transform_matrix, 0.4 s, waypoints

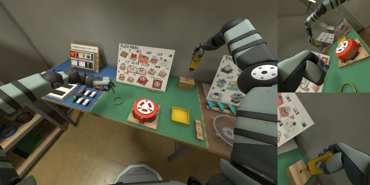R 670 -392 245, 8 5 -100, 99 -7 8, 22, tips 15 25 103, 22 50 103, -2 70 106, -14 65 103. L 510 121 146, 7 -42 -91, -14 89 -43, 0, tips 17 -37 67, 15 -40 104, 5 -37 62, -9 -34 55. Base. Camera 131 -2 521, 69 -4 -72, -6 -100 0
right matrix: 0.063 0.995 0.082 0.670 0.997 -0.067 0.047 -0.392 0.052 0.079 -0.996 0.245; gripper: 0.022; thumb: 0.015 0.025 0.103; index: 0.022 0.050 0.103; middle: -0.002 0.070 0.106; ring: -0.014 0.065 0.103
left matrix: -0.987 -0.143 0.071 0.510 -0.159 0.894 -0.419 0.121 -0.003 -0.425 -0.905 0.146; gripper: 0.000; thumb: 0.017 -0.037 0.067; index: 0.015 -0.040 0.104; middle: 0.005 -0.037 0.062; ring: -0.009 -0.034 0.055
base: 0.000 0.000 0.000

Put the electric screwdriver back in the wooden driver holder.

right matrix: 0.065 0.995 0.070 0.672 0.997 -0.069 0.047 -0.395 0.052 0.067 -0.996 0.251; gripper: 0.007; thumb: 0.017 0.064 0.080; index: 0.017 0.035 0.096; middle: 0.003 0.044 0.098; ring: -0.013 0.058 0.101
left matrix: -0.988 -0.141 0.064 0.512 -0.155 0.889 -0.430 0.120 0.004 -0.435 -0.900 0.145; index: 0.014 -0.041 0.105; middle: 0.005 -0.036 0.063
base: 0.000 0.000 0.001
